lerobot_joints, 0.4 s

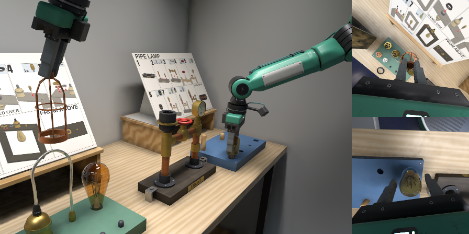R joints 34 33 -79 83 45 -65 22, 474 -183 81, 1 1 -100, -56 83 0, 68. L joints 62 77 -95 131 44 -80 -62, 406 407 359, 20 28 -94, 81 -58 0, 17. Torso joints 939. Base. Camera -176 481 427, 81 -52 -27, -53 -85 5
{"right_j1.pos": 34.5, "right_j2.pos": 33.0, "right_j3.pos": -78.8, "right_j4.pos": 83.0, "right_j5.pos": 44.5, "right_j6.pos": -64.6, "right_j7.pos": 21.9, "right_grip.pos": 62, "left_j1.pos": 62.1, "left_j2.pos": 76.8, "left_j3.pos": -94.6, "left_j4.pos": 130.9, "left_j5.pos": 44.4, "left_j6.pos": -79.7, "left_j7.pos": -61.6, "left_grip.pos": 15, "t1.pos": 938.8, "forward.pos": 0.0, "left.pos": 0.0, "turn_left.pos": 0.0}

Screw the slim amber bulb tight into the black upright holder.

{"right_j1.pos": 34.4, "right_j2.pos": 33.0, "right_j3.pos": -78.6, "right_j4.pos": 83.0, "right_j5.pos": 44.4, "right_j6.pos": -64.7, "right_j7.pos": 22.3, "right_grip.pos": 37, "left_j1.pos": 62.1, "left_j2.pos": 76.8, "left_j3.pos": -94.6, "left_j4.pos": 130.9, "left_j5.pos": 44.4, "left_j6.pos": -79.8, "left_j7.pos": -61.6, "left_grip.pos": 0, "t1.pos": 938.8, "forward.pos": 0.0, "left.pos": 0.0, "turn_left.pos": 0.0}
